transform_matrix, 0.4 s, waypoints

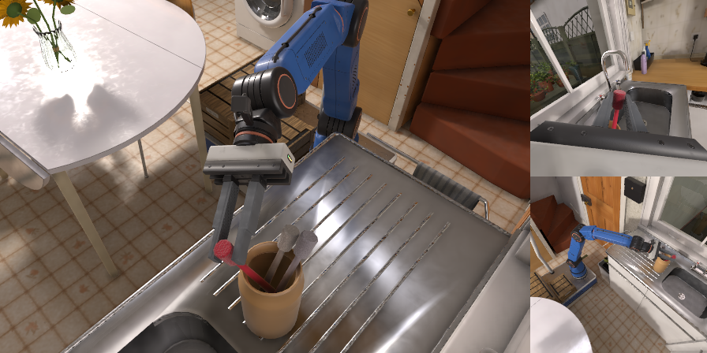R 658 -957 239, 52 -82 -26, -84 -43 -32, 26. Camera 911 -1145 762, -45 47 -75, 72 69 0
matrix: -0.150 -0.842 0.518 0.658 -0.383 -0.434 -0.816 -0.957 0.911 -0.321 -0.257 0.239; gripper: 0.026

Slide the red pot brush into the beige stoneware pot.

matrix: -0.150 -0.842 0.518 0.658 -0.383 -0.433 -0.816 -0.956 0.911 -0.321 -0.258 0.240; gripper: 0.047
